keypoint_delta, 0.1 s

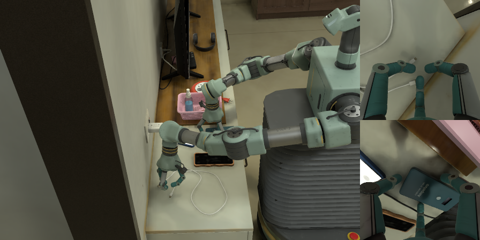R 76 1265 1449, 3 100 -2, 100 -3 5, 91, tips 0 -51 146, 47 29 146, -46 29 147. L -128 1227 1095, -12 95 -29, -36 -31 -88, 22, tips 0 19 132, 16 -9 133, -16 -9 132. Base. Camera 1280, -4 63 77, 100 7 0

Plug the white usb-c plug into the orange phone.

R500501500506500500495499500t500508499i499499500m500500500 L500500500498499496502502504t500500500i500500499m500500500 B500500500
